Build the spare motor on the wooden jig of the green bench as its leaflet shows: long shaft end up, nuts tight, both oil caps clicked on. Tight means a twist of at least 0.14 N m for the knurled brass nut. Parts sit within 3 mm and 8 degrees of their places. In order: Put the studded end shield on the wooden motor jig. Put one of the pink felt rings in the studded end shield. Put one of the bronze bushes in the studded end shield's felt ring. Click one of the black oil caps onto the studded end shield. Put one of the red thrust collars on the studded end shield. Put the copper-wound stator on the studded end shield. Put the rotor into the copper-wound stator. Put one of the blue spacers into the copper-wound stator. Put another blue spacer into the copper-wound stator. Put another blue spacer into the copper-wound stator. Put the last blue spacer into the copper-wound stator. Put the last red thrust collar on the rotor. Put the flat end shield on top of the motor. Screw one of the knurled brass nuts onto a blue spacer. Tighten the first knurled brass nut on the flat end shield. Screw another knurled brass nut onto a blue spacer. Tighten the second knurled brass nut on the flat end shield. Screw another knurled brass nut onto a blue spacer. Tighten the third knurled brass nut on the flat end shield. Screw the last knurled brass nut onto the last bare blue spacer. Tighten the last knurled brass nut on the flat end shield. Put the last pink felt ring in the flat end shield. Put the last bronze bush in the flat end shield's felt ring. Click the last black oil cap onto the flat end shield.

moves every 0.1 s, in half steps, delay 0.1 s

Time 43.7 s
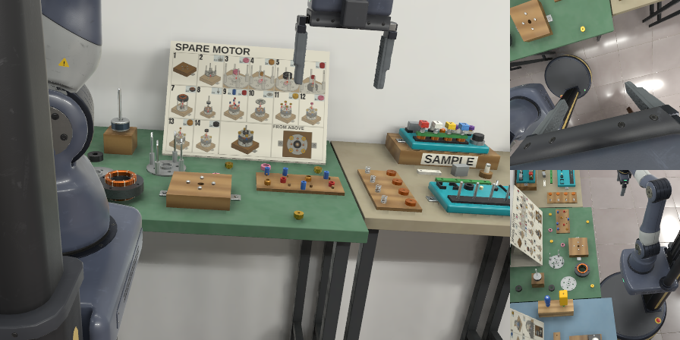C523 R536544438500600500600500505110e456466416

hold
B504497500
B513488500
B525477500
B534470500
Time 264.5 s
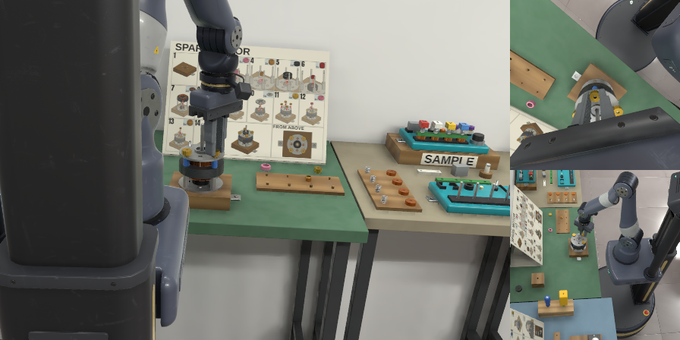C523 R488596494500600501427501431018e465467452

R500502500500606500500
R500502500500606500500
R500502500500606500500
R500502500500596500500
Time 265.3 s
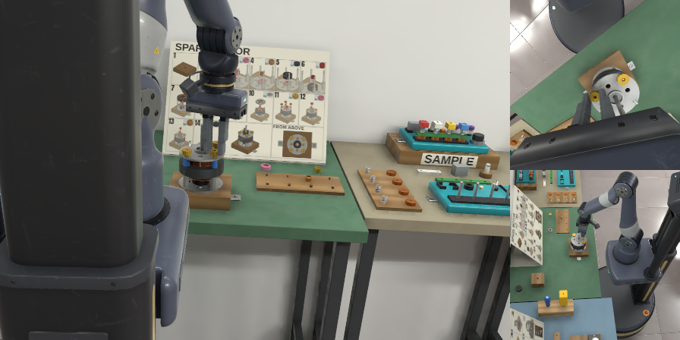C523 R488596494500600500404500529018e465467452

R500502500500502500510
R500502500500502500508
hold
hold
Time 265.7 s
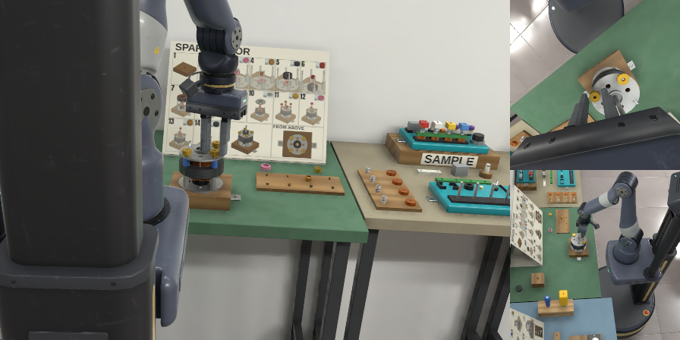C523 R488596494500600500405500530026e465467453

R500500500500476500500
R500500500500434500500
R500500500500406500500
R500500498500398500500
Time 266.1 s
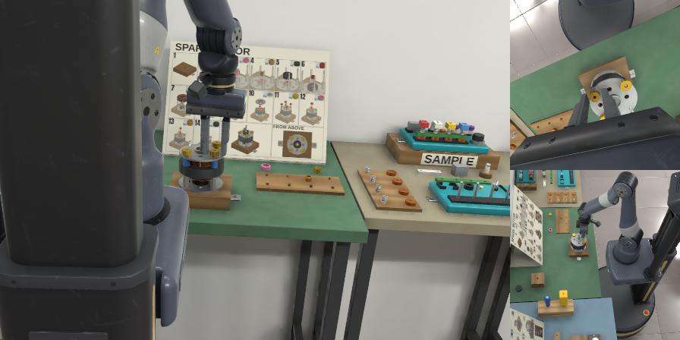C523 R488596494501600500401501489026e465467453

R500500498500396500500
R500498500500396500500
R500498500500396500500
R502500500500396500500
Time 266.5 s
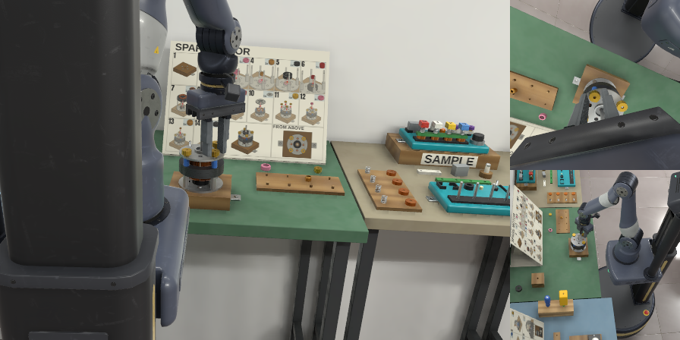C523 R487596494501600500438501422026e465467452

R502500500500396500500
R500500500500396500500
R500500500500394500500
R500500500500396500500
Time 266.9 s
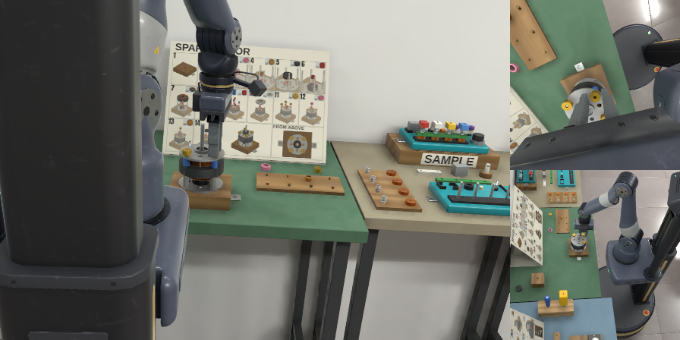C523 R488596494501600501511501401026e465467452

R500500500500396500500
R500500498500396500500
R500500498498396500500
R500500500498396500500
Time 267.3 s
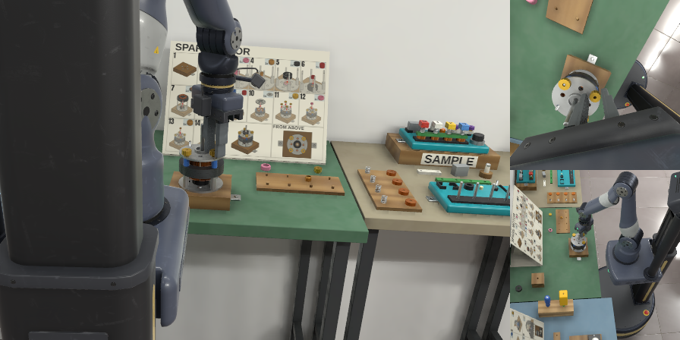C523 R488596494501600501578500437026e465467452

R500500500500394500500
R500500500500396500500
R500500500500396500500
R500500500500396500500
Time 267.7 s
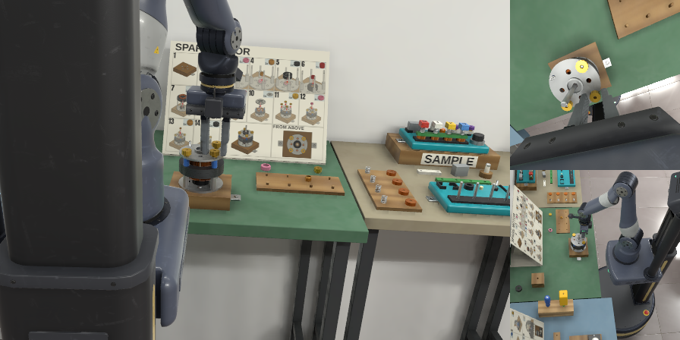C523 R487596494500600501599499512026e465467453

R500500498500398500500
R500500498500396500500
R500500500500398500500
R500500500500396500500
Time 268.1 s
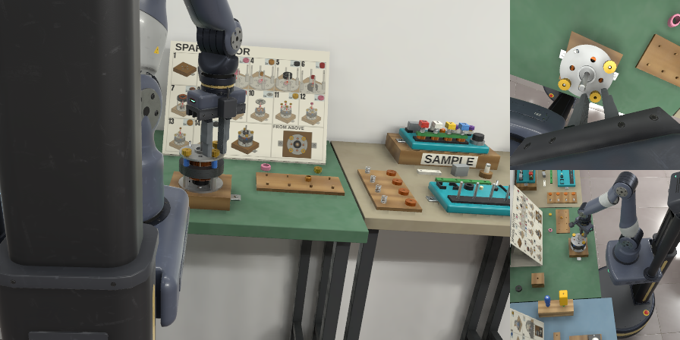C523 R487596494500600501562499578026e465467453

R500500500500396500500
R500500500500394500500
R500500500500396500500
R500500498500398500500
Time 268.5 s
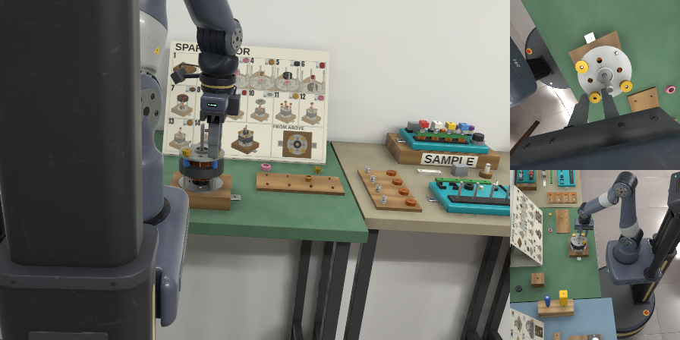C523 R487597494500600500488500599026e465467453

R500500498500422500500
R502500500500460500500
hold
R500500500
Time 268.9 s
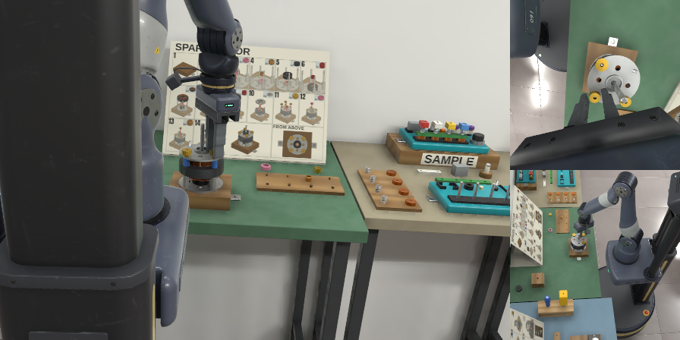C523 R488597494500600500453500588026e465467453

hold
hold
R500500498500500500474
hold
hold
